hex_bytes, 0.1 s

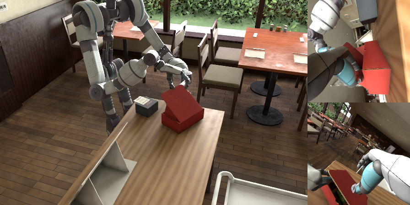R 151 868 1524, 29 95 -10, 90 -31 -30, 68, tips 21 14 153, 30 102 155, 6 102 155. L 221 1006 1580, 42 24 -87, 80 35 48, 0, tips 21 -38 152, 29 -56 153, 5 -61 154. Base. Camera 1111, -1 54 84, 100 1 0

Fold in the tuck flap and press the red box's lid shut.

81B7C38818128108286E9800800800800800800800800800800800800800800800FFB800800800800800800800800800800800800
